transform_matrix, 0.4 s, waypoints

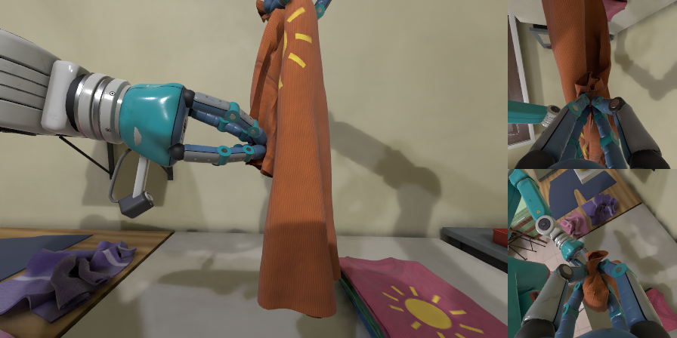R 428 -10 475, 5 64 -77, 28 -75 -61, 7, tips 0 -8 122, 11 0 122, 0 13 121, -6 0 121. L 395 20 307, 35 -91 -21, 61 39 -69, 3, tips 0 6 124, 8 0 127, 0 -10 125, -7 0 128. Base. Head 3 6. Camera 169 5 301, 99 5 -10, 5 -100 0
right matrix: 0.959 0.278 0.054 0.428 0.180 -0.746 0.641 -0.010 0.219 -0.605 -0.765 0.475; gripper: 0.007; thumb: 0.000 -0.008 0.122; index: 0.011 0.000 0.122; middle: 0.000 0.013 0.121; ring: -0.006 0.000 0.121
left matrix: -0.711 0.612 0.346 0.395 -0.107 0.393 -0.913 0.020 -0.695 -0.687 -0.214 0.307; gripper: 0.003; thumb: 0.000 0.006 0.124; index: 0.008 0.000 0.127; middle: 0.000 -0.010 0.125; ring: -0.007 0.000 0.128
base: 0.000 0.000 0.000
head: 0.052 0.100

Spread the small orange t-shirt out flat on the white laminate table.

right matrix: 0.959 0.279 0.053 0.428 0.181 -0.746 0.641 -0.010 0.219 -0.605 -0.766 0.476; gripper: 0.000; thumb: 0.000 0.016 0.103; index: -0.025 0.000 0.092; middle: 0.000 -0.018 0.096; ring: 0.025 0.000 0.093
left matrix: -0.711 0.612 0.346 0.394 -0.107 0.392 -0.914 0.022 -0.695 -0.687 -0.213 0.308; gripper: 0.000; thumb: 0.000 -0.021 0.102; index: -0.037 0.000 0.085; middle: 0.000 0.031 0.087; ring: 0.039 0.000 0.085
head: 0.052 0.102
